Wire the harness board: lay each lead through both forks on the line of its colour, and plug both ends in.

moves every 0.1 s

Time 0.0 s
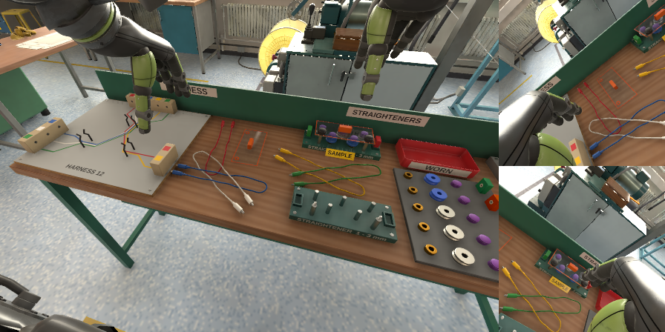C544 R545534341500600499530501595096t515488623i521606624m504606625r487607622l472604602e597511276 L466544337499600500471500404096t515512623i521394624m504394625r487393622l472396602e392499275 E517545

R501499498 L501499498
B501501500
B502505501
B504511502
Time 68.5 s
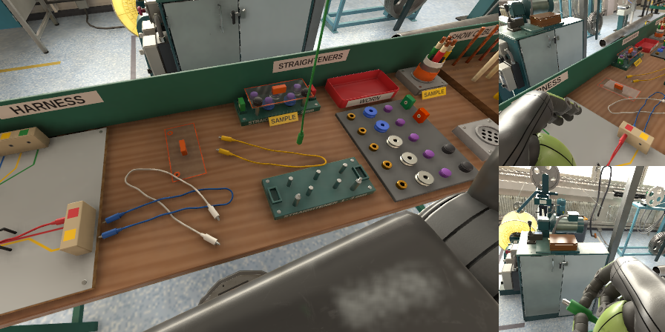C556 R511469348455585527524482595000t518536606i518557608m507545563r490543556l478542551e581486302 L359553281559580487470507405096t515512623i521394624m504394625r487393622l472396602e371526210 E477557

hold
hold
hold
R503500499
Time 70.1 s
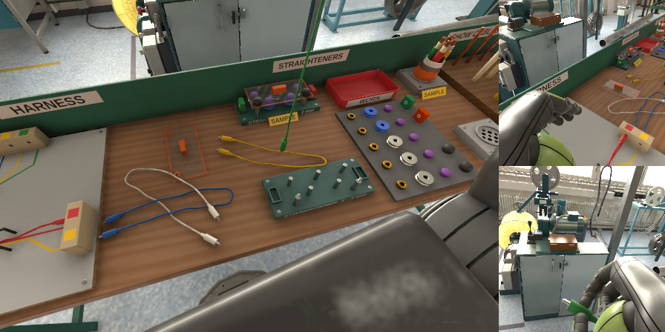C556 R512469348455585527524482595000t518536606i518557608m507545563r490543556l478542551e581486302 L359554281559580487470507405096t515512623i521394624m504394625r487393622l472396602e372526210 E477557

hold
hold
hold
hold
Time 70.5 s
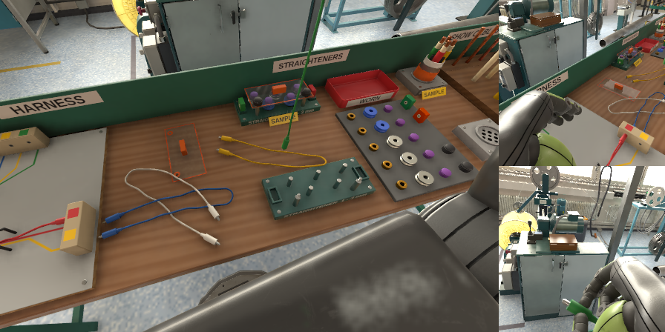C556 R512469348455585527524482595000t518536606i518557608m507545563r490543556l478542551e581486302 L359554281559580487470507405096t515512623i521394624m504394625r487393622l472396602e372526210 E477557

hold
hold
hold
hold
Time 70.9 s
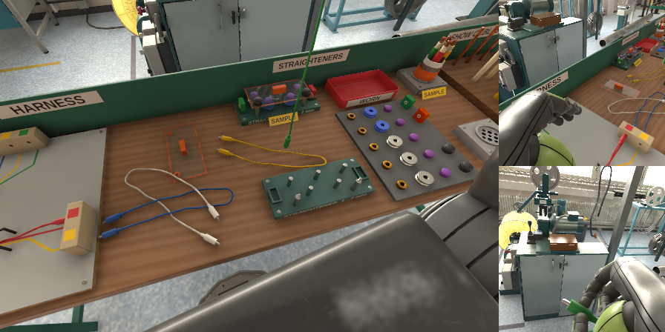C556 R512469348455585527524482595000t518536606i518557608m507545563r490543556l478542551e581486302 L359554281559580487470507405096t515512623i521394624m504394625r487393622l472396602e372526210 E477557

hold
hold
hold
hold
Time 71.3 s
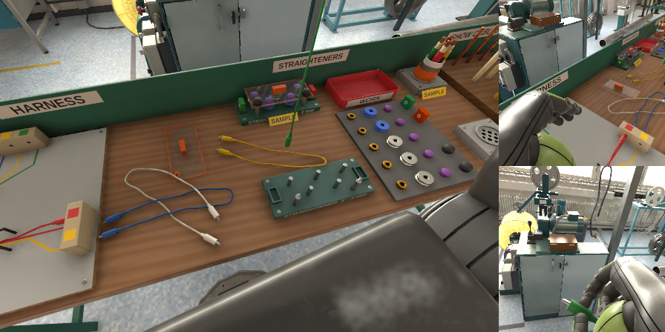C556 R512469348455585527524482595000t518536606i518557608m507545563r490543556l478542551e581486302 L359554281559580487470507405096t515512623i521394624m504394625r487393622l472396602e372526210 E477557

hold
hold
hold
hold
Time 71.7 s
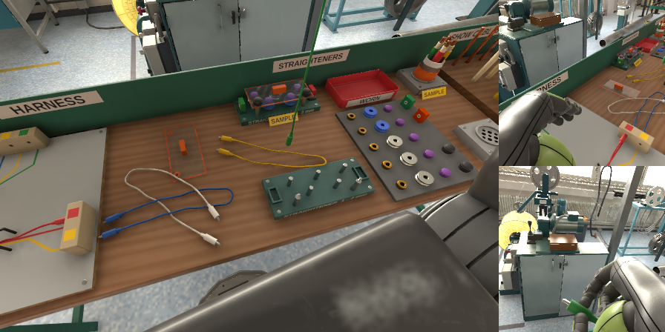C556 R512469348455585527524482595000t518536606i518557608m507545563r490543556l478542551e581486302 L359554281559580487470507405096t515512623i521394624m504394625r487393622l472396602e372526210 E477557

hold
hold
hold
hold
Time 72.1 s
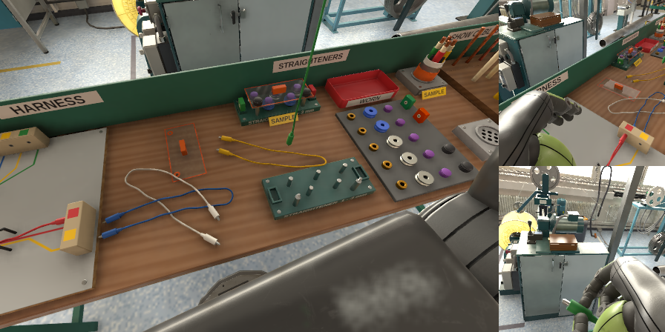C556 R512469348455585527524482595000t518536606i518557608m507545563r490543556l478542551e581486302 L359554281559580487470507405096t515512623i521394624m504394625r487393622l472396602e372526210 E477557

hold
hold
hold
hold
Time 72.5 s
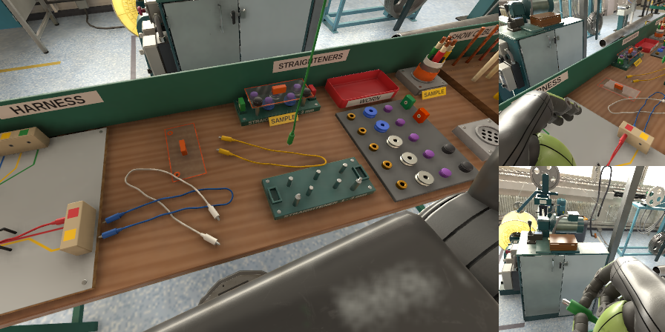C556 R512469348455585527524482595000t518536606i518557608m507545563r490543556l478542551e581486302 L359554281559580487470507405096t515512623i521394624m504394625r487393622l472396602e372526210 E477557

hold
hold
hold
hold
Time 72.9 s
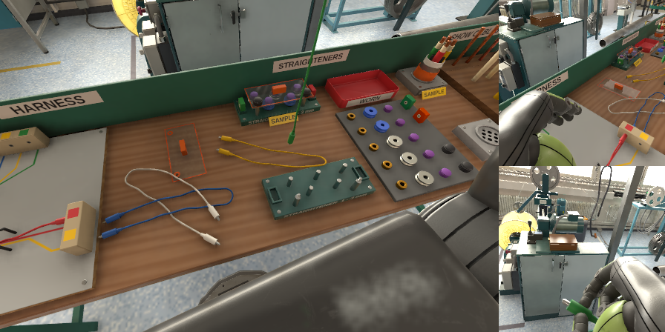C556 R512469348455585527524482595000t518536606i518557608m507545563r490543556l478542551e581486302 L359554281559580487470507405096t515512623i521394624m504394625r487393622l472396602e372526210 E477557

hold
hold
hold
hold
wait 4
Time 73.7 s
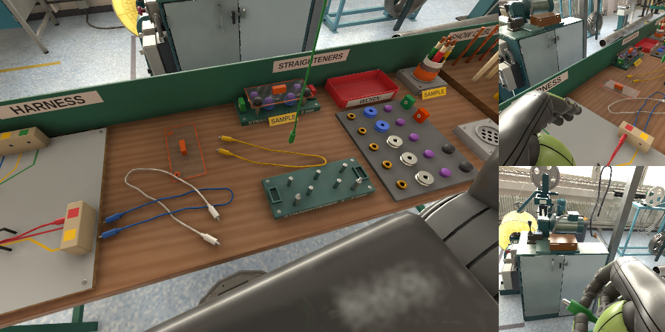C556 R512469348455585527524482595000t518536606i518557608m507545563r490543556l478542551e581486302 L359554281559580487470507405096t515512623i521394624m504394625r487393622l472396602e372526210 E477557

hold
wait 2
B500502500
B501507500
B502513500
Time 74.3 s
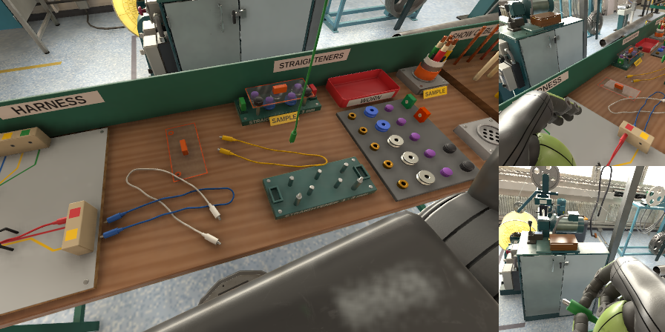C556 R512469348455585527524482595000t518536606i518557608m507545563r490543556l478542551e581486302 L359553280559580487470507405096t515512623i521394624m504394625r487393622l472396602e371526209 E477557

B503520500
Rt504522486i505479483 B504526501
B504532501
B505537501
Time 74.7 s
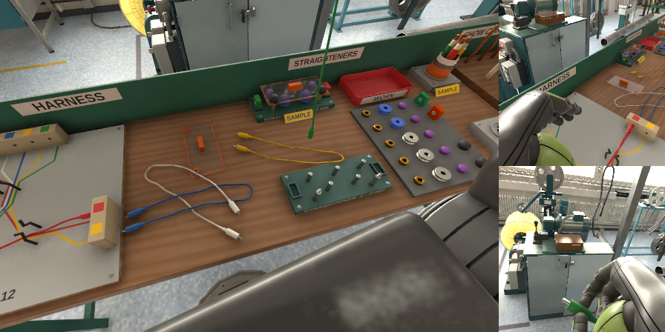C556 R512469348455585527524482595000t519536606i519557608m507545563r490543556l478542551e581486302 L359553280559580487470507405096t515512623i521394624m504394625r487393622l472396602e371526209 E477557

B506542501
B506546501
B507550501
B507553501
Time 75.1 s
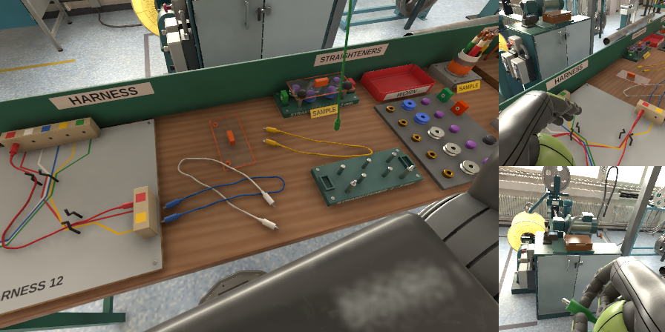C556 R512469348455585527524482595000t519536606i519557608m507545563r490543556l478542551e584486303 L359553281559580487470507405096t515512623i521394624m504394625r487393622l472396602e374526210 E477557

B508557501
B508559501
B509561501
B508561501
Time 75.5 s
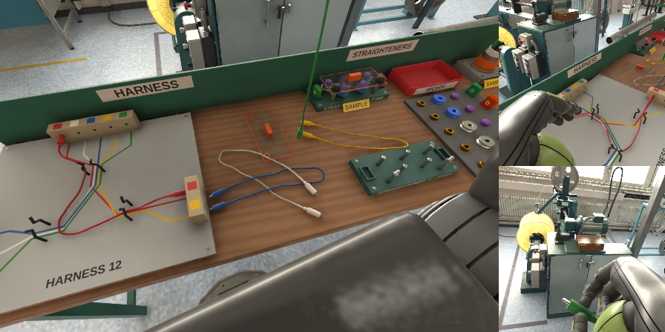C556 R512469348455585527524482595000t519536606i519557608m507545563r490543556l478542551e585486303 L359553281559580487470507405096t515512623i521394624m504394625r487393622l472396602e375526210 E477557

B508562501
B508561501
B509560501
R503499500 B508558501
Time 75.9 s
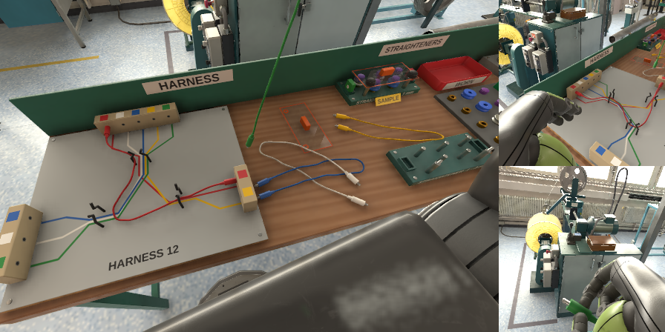C556 R512469348455585527524482595000t519536606i519557608m507545563r490543556l478542551e585487303 L359554281559580488470507405096t515512623i521394624m504394625r487393622l472396602e375526211 E477557

B508555501
B507553501
B507550501
B506546501
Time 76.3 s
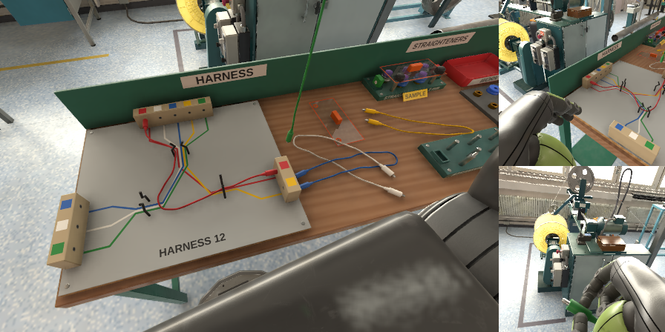C556 R512469348455585527524482595000t519536606i519557608m507545563r490543556l478542551e584487303 L360554281559580487470507405096t515512623i521394624m504394625r487393622l472396602e374526210 E477557

B506541501
B505535501
B504530501
B503525500
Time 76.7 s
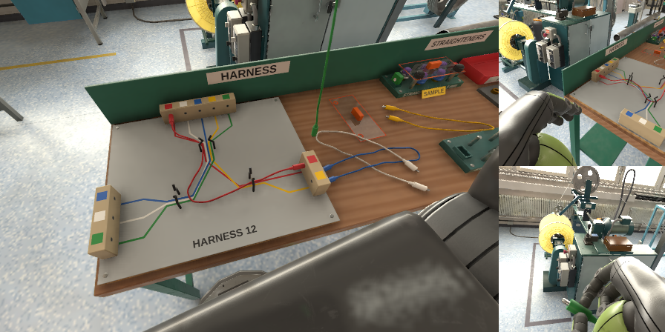C556 R512469348455585527524482595000t519536606i519557608m507545563r490543556l478542551e584487303 L360554281559580487470507405096t515512623i521394624m504394625r487393622l472396602e374526210 E477557

B503519500
B502512500
B501506500
hold
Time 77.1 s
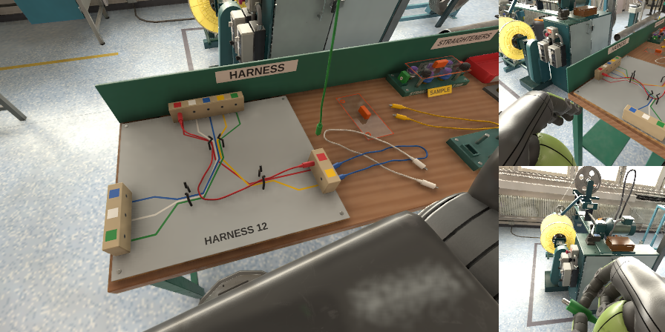C556 R512469348455585527524482595000t519536606i519557608m507545563r490543556l478542551e583487303 L360554281559580488470507405096t515512623i521394624m504394625r487393622l472396602e372526210 E477557

hold
hold
hold
hold
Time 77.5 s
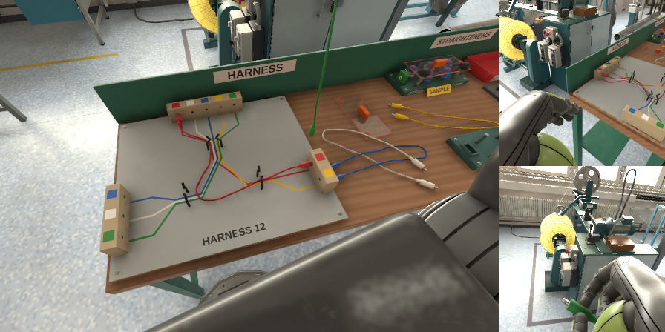C556 R512469348455585527524482595000t519536606i519557608m507545563r490543556l478542551e581486302 L359553281559580488470507405096t515512623i521394624m504394625r487393622l472396602e371526209 E477557

hold
hold
hold
hold
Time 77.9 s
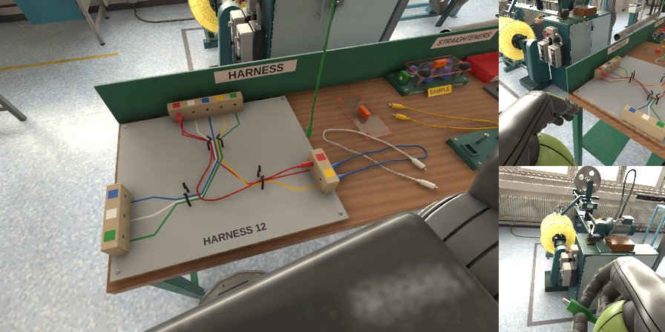C556 R512469348455585527524482595000t519536606i519557608m507545563r490543556l478542551e581486302 L359554281559580487470507405096t515512623i521394624m504394625r487393622l472396602e372526210 E477557

R502499499
L501499499
hold
hold
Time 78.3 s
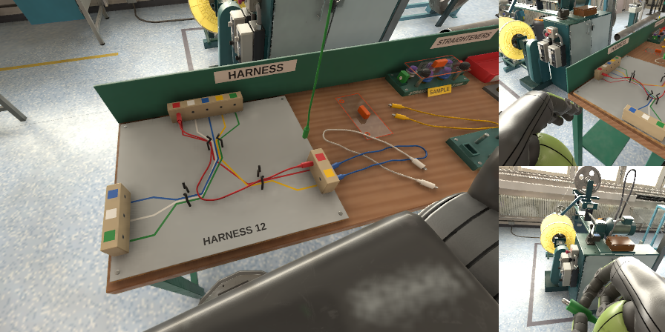C556 R511469348455585527524482595000t519536606i519557608m507545563r490543556l478542551e581486302 L359554280559580488470507405096t515512623i521394624m504394625r487393622l472396602e372526210 E477557

hold
hold
hold
hold
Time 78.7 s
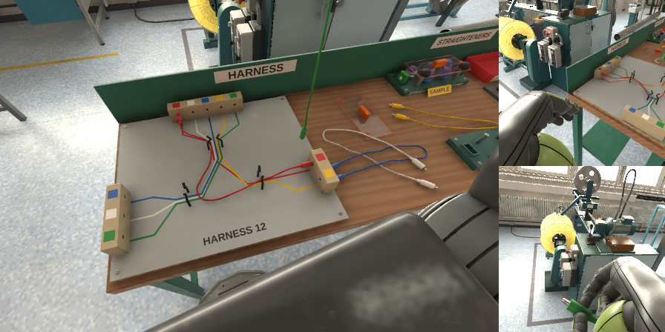C556 R511469348455585527524482595000t519536606i519557608m507545563r490543556l478542551e581486302 L359554281559580487470507405096t515512623i521394624m504394625r487393622l472396602e371526209 E477557

hold
hold
hold
hold
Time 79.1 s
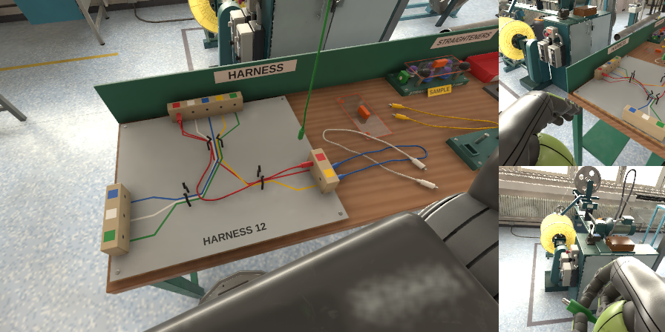C556 R511469348455585527524482595000t519536606i519557608m507545563r490543556l478542551e581486302 L359554281559580487470507405096t515512623i521394624m504394625r487393622l472396602e372526210 E477557

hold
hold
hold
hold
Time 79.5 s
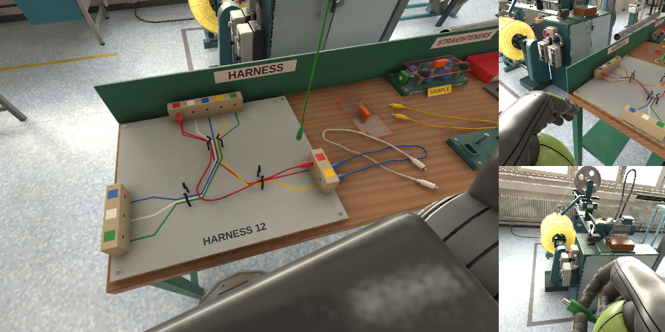C556 R511469348455585527524482595000t519536606i519557608m507545563r490543556l478542551e581486302 L359554281559580487470507405096t515512623i521394624m504394625r487393622l472396602e371526209 E477557

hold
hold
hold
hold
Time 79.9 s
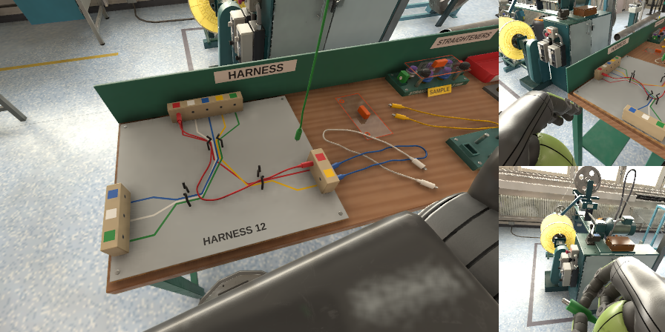C556 R511469348455585527524482595000t519536606i519557608m507545563r490543556l478542551e581486302 L359554281559580487470507405096t515512623i521394624m504394625r487393622l472396602e372526209 E477557

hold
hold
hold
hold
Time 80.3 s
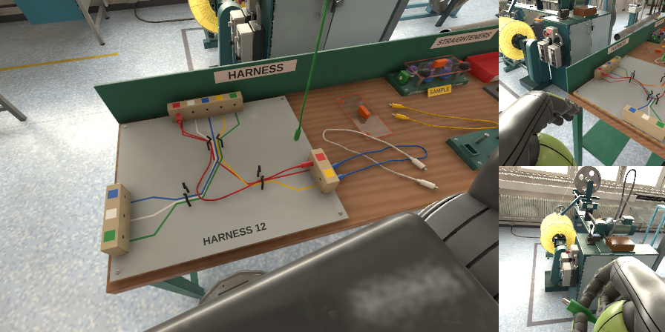C556 R511469348455585527524482595000t519536606i519557608m507545563r490543556l478542551e581486302 L359554281559580487470507405096t515512623i521394624m504394625r487393622l472396602e372526209 E477557

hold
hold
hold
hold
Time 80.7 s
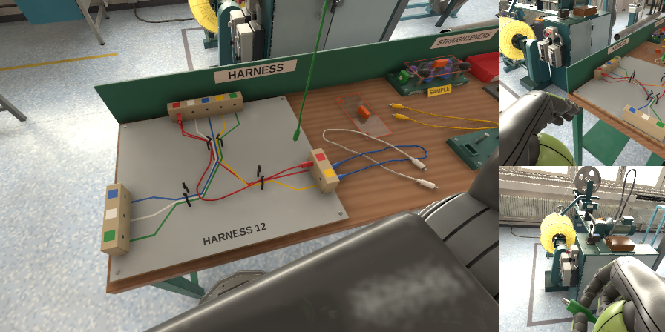C556 R511469348455585527524482595000t519536606i519557608m507545563r490543556l478542551e581486302 L359554281559580487470507405096t515512623i521394624m504394625r487393622l472396602e372526209 E477557

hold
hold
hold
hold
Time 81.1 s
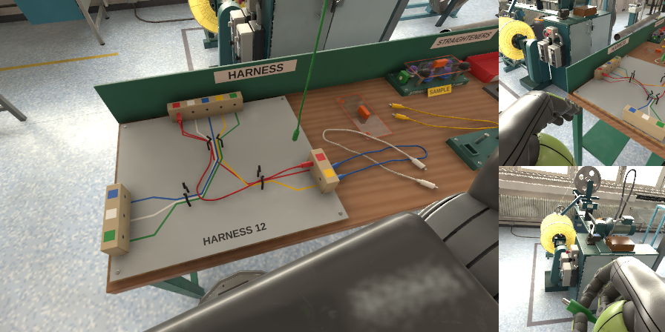C556 R511469348455585527524482595000t519536606i519557608m507545563r490543556l478542551e581486302 L359554281559580487470507405096t515512623i521394624m504394625r487393622l472396602e372526209 E477557

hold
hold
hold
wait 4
R502499500
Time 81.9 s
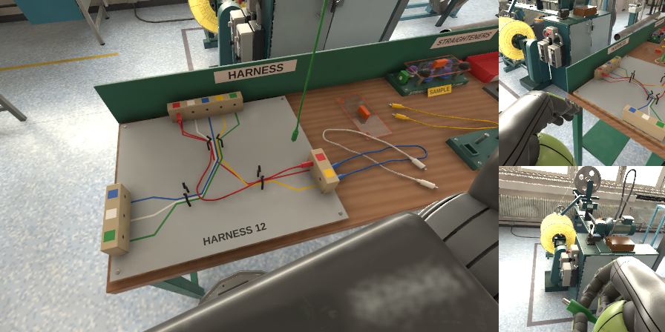C556 R511469348455585527524482595000t519536606i519557608m507545563r490543556l478542551e581486302 L359554281559580487470507405096t515512623i521394624m504394625r487393622l472396602e371526209 E477557

R505500503
R510501508499501500500
R517503516498502500500
R523504523497503500500
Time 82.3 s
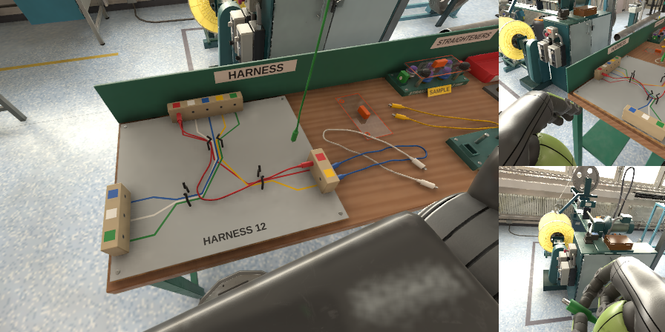C556 R515470352456586527525483595000t519536606i519557608m507545563r490543556l478542551e583488304 L359554281559580488470507405096t515512623i521394624m504394625r487393622l472396602e372526210 E477557

R527505529497504500500
R530506532496504500500
R532506534496504500500
R533506534497505500500
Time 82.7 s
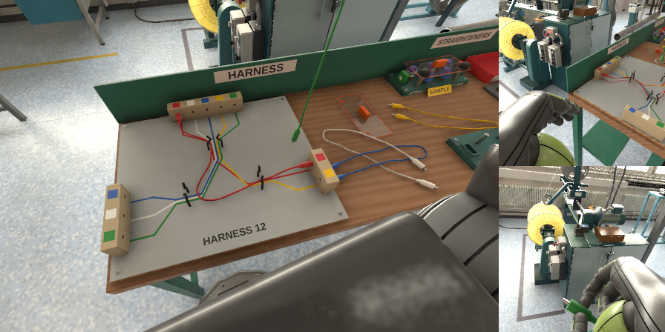C556 R527473365457587524531489595000t519536606i519557608m507545563r490543556l478542551e584492307 L359554280559580488470507405096t515512623i521394624m504394625r487393622l472396602e371526209 E477557

R533506534497505500500
R532506534496504501500
R532506533496504501500
R531506533496504500500
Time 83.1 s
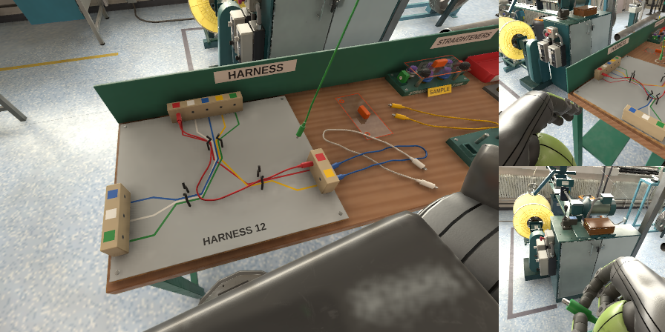C556 R539476379458588522536495593000t519536606i519557608m507545563r490543556l478542551e583494310 L359554280559580488470507405096t515512623i521394624m504394625r487393622l472396602e371526209 E477557

R526508529497504500500
R519512524497503500500
R505518513498500500500
R489525502499498499500e513512503
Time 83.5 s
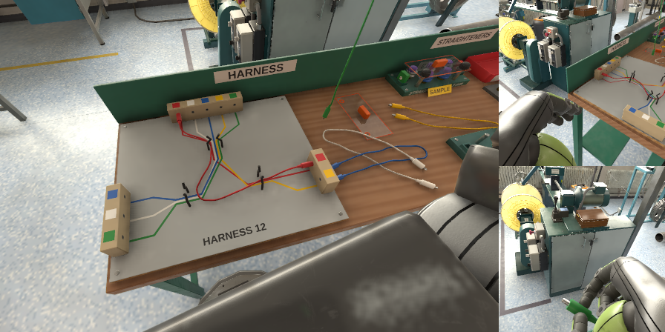C556 R549481390459589518540500592000t519536606i519557608m507545563r490543556l478542551e581496314 L359554280559580487470507405096t515512623i521394624m504394625r487393622l472396602e371526209 E477557

R474532491499496499500e519515501
R463537483499494498500
R460539478499492498500
R461541475499491498500
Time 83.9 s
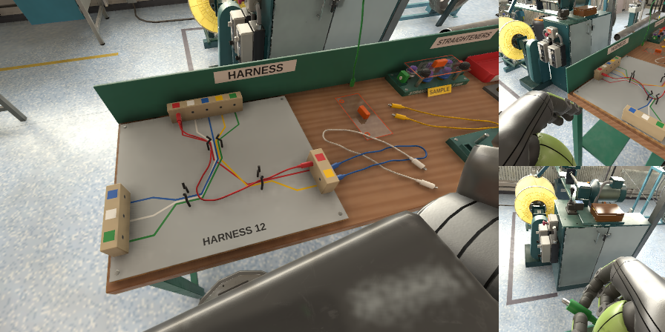C556 R533498385460591513532500595000t519536606i519557608m507545563r490543556l478542551e589503315 L359554280559580487470507405096t515512623i521394624m504394625r487393622l472396602e371526209 E477557

R463542472498489498500
R465542470498488498500
R468541470498488497500
R468542469498487497500e503509503
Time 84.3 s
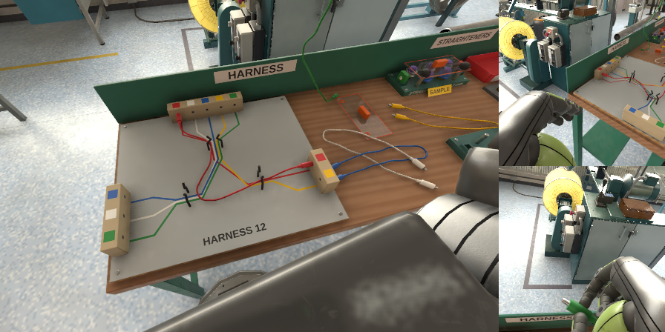C556 R517517372462592505516501599000t519536606i519557608m507545563r490543556l478542551e593510317 L359554280559580487470507405096t515512623i521394624m504394625r487393622l472396602e371526209 E477557

R469543468498486497500e502507503
R470544468498487497500
R471544469498488497500
R471546469498487497500
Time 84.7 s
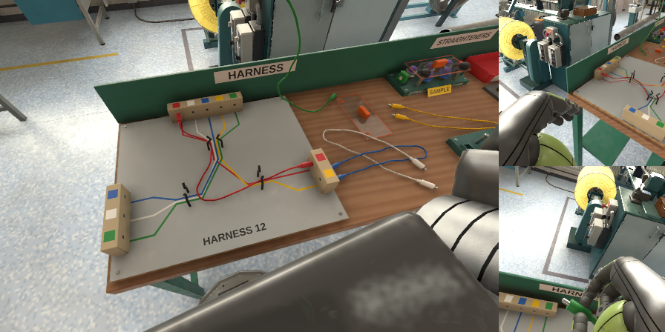C556 R505535360466594496499503600000t519536606i519557608m507545563r490543556l478542551e593513319 L359554280559580488470507405096t515512623i521394624m504394625r487393622l472396602e371526209 E477557

R472545469499487497500
R473546468499488497500e487503511
R475547468499489497500e483502512
R477548468499489498500e480505514
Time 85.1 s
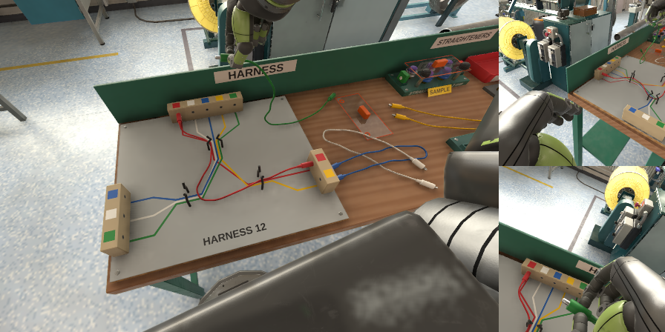C556 R493555345472595489480506598000t519536606i519557608m507545563r490543556l478542551e587515324 L359554280559580487470507405096t515512623i521394624m504394625r487393622l472396602e371526209 E477557

R478549469498489498500e477507516
R480549470498490498500e473509517
R481551470499491499500e470512518
R482550469499492499500
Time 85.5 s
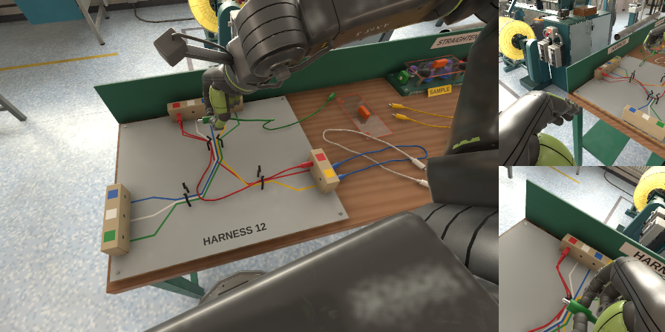C556 R482581330479596482464509593000t519536606i519557608m507545563r490543556l478542551e575519332 L359554280559580487470507405096t515512623i521394624m504394625r487393622l472396602e372526209 E477557

R485545472499493499500
R487538476499495500500
R491527482499496500500
R496516489
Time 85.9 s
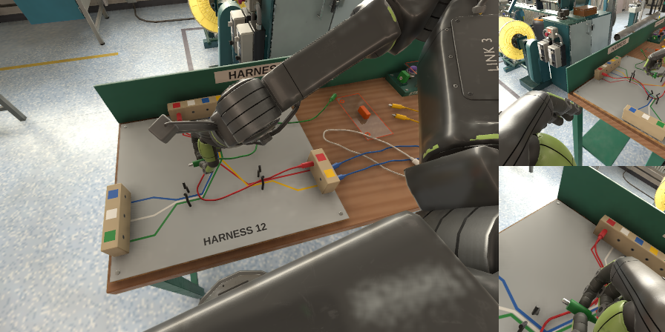C556 R476598319482596479456511589000t519536606i519557608m507545563r490543556l478542551e563526338 L360554280559580487470507405096t515512623i521394624m504394625r487393622l472396602e372526209 E477557

R499506495
R501501498
hold
hold
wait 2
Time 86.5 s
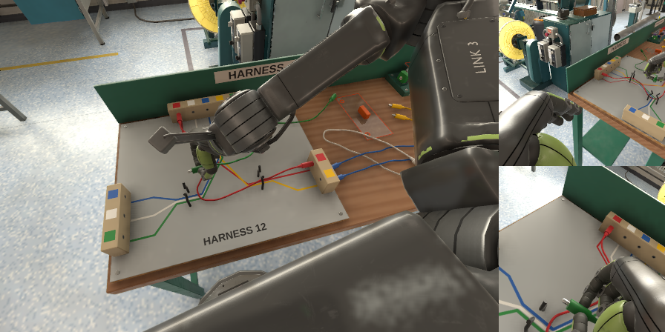C556 R475600318482596479456511589000t519536606i519557608m507545563r490543556l478542551e561528339 L360554280559580488470507405096t515512623i521394624m504394625r487393622l472396602e372526209 E477557

hold
R501498500
hold
R501499500
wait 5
